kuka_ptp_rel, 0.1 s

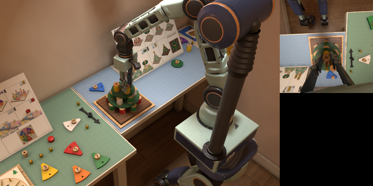R joints -15 17 7 114 -3 50 10, 424 153 156, -1 0 -100, -24 97 0, 29. Torso joints 333. Base. Camera -401 780 1125, 54 -46 -70, -65 -76 0

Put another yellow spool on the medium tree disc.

PTP_REL {A1 -0.01, A2 0.08, A3 0.00, A4 0.00, A5 -0.01, A6 -0.06, A7 0.01}
GRIP(23.4)
